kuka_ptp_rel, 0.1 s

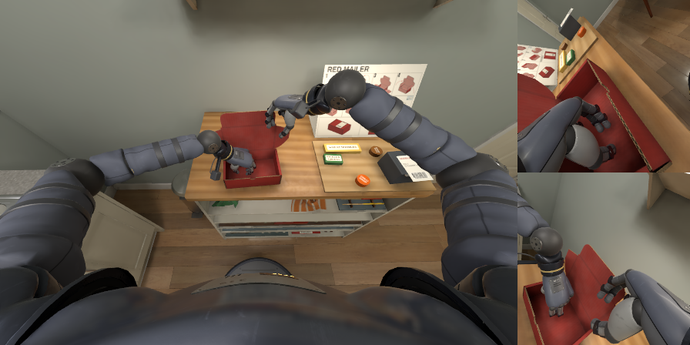R joints 64 42 -59 115 63 -66 30, 517 -57 1124, 3 21 -98, 77 62 16, 33, tips 15 23 125, 24 71 125, 6 72 125, -10 40 66, -21 39 59. L joints 61 36 -85 95 74 -47 -33, 507 65 901, 17 10 -98, -9 99 9, 26, tips 15 -26 125, 24 -66 125, 6 -68 125, -10 -40 66, -22 -39 60. Torso joints 797. Base. Head 0 57. Camera 116 -2 1495, 55 0 -84, 0 -100 0

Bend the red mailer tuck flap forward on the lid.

R: PTP_REL {A1 0.07, A2 -1.05, A3 0.08, A4 1.12, A5 -3.67, A6 -1.71, A7 5.36}
R: GRIP(33.1)
L: GRIP(28.9)
L: SET_index({index_x 0.0, index_y -1.0, index_z 0.1})
